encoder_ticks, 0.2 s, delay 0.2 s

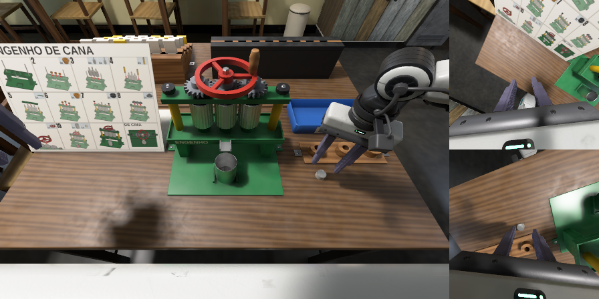R joints 98 60 -107 118 -92 79 -96, 400 -266 78, 1 0 -100, 45 89 0, 46. L joints 113 81 -91 121 105 -106 -98, 337 365 233, 0 -1 -100, 64 -76 0, 41. Torso joints 330. Base. Head 0 55. Camera 142 0 508, 57 0 -82, 0 -100 0
3161,2735,835,3387,1004,2949,955,46,3333,2971,1013,3427,3243,837,937,41,330,0,0,2048,2048,2674

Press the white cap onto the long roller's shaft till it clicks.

3122,2744,819,3361,976,2917,959,46,3333,2971,1013,3427,3243,837,938,41,330,0,0,2048,2049,2674
